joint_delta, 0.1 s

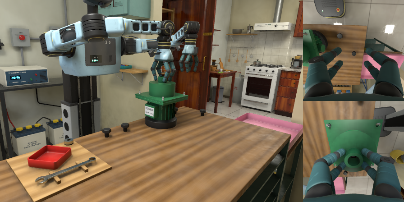R joints 105 -4 -93 66 105 -92 -106, 466 89 1104, 0 0 -100, -100 8 0, 36, tips 19 -26 131, 19 26 131, -19 26 131, -19 -26 131. L joints 96 71 -78 104 -84 106 121, 447 348 1127, 1 0 -100, 5 100 0, 54, tips 19 35 131, 19 -35 131, -19 -35 131, -19 35 131. Torso joints 753. Base. Camera 1072 -701 1253, -63 74 -25, 76 65 3

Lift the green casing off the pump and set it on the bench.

R499499500498499500499500t500500500i500500500m500500500r500499500 L500501500500500500499501t499500499i500499500m500500500r500500500 B500500500
